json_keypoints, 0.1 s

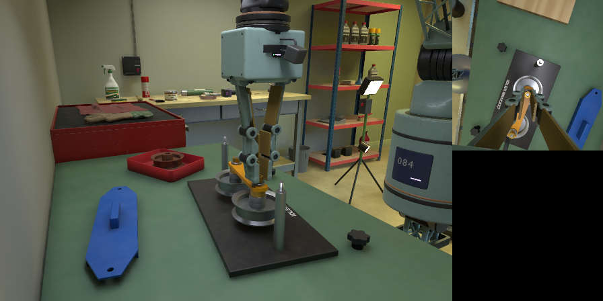R 825 125 127, 0 0 -100, 100 4 0, 15. Camera 1119 573 314, -43 -86 -28, -89 45 0
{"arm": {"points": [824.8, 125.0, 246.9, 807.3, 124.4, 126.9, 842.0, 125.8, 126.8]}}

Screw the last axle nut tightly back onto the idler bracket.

{"arm": {"points": [825.7, 125.5, 246.9, 816.2, 128.9, 126.9, 835.1, 122.4, 126.9]}}
